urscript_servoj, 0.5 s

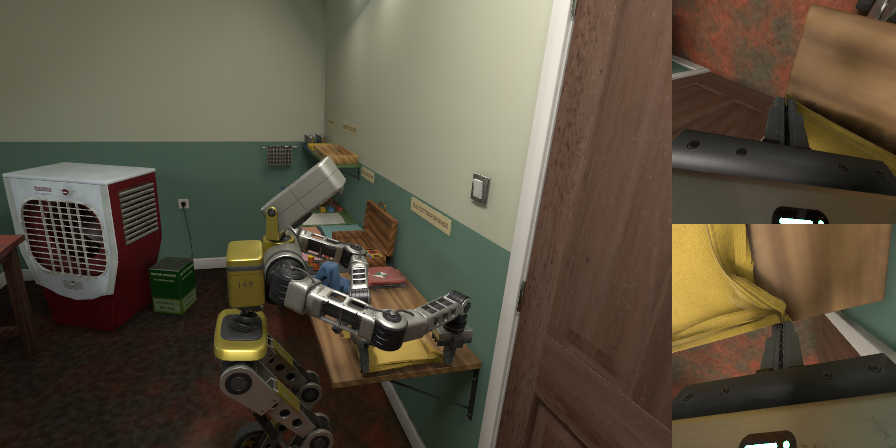R joints 77 39 -80 70 -97 85 -60, 547 -249 780, 1 8 -100, 100 1 1, 2. L joints 76 -18 -95 84 -109 69 107, 277 -246 780, 3 -34 -94, -5 94 -34, 3. Torso joints 304. Base. Camera -30 -1246 1570, 19 93 -31, 98 -19 3
servoj([1.3354, 0.6817, -1.3996, 1.2280, -1.6856, 1.4835, -1.0478]) # right
rq_move(251) # right
servoj([1.3330, -0.3208, -1.6590, 1.4657, -1.9040, 1.2040, 1.8738]) # left
rq_move(249) # left
set_torso([0.304])
set_base([0.000, 0.000, 0.0000])

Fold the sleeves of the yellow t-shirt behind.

servoj([1.3355, 0.6859, -1.3976, 1.2354, -1.6875, 1.4772, -1.0455]) # right
rq_move(255) # right
servoj([1.3330, -0.3197, -1.6585, 1.4668, -1.9014, 1.2046, 1.8737]) # left
rq_move(253) # left
set_base([0.000, 0.000, -0.0001])
